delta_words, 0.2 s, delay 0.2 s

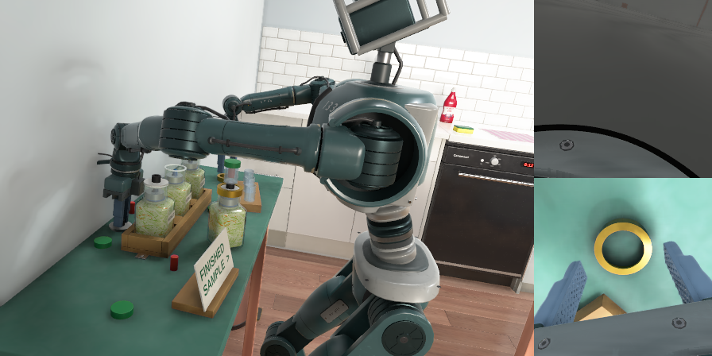R -87 436 1416, 0 100 0, 39 0 92, 74. L -303 462 970, -7 100 1, 14 0 99, 18. Base. Camera 485, 4 31 95, 99 -11 0

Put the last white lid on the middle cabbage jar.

L left 1 close 7 B500500500
